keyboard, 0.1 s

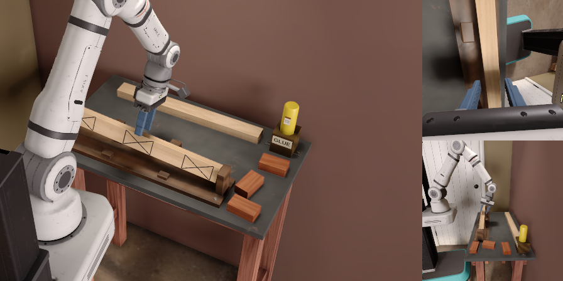R -106 1135 1296, -21 94 -28, -35 -34 -87, 44. Camera 1259, 5 67 74, 100 -7 0

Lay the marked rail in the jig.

> a2 f6 s2
